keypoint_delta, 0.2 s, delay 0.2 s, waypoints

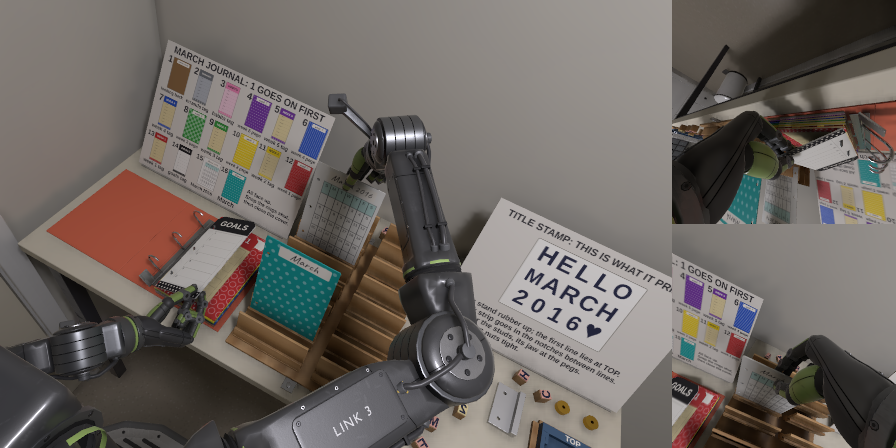R 139 571 566, -28 96 2, 44 11 89, 7, tips 15 36 124, 23 57 126, 7 59 126, -9 40 66, -21 39 59. L -124 767 407, 44 1 90, -50 -83 25, 0, tips 14 -37 124, 24 -49 125, 4 -52 125, -10 -43 56, -22 -42 51. Base. Camera 824, 15 77 62, 98 -19 0

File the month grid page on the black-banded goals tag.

R500501500502501507496500494t500506500i500494500m500493500r500500500l500500500 L490490470479472510521528490t501516500i500477500m499479500r500502505l500502504 B500500500
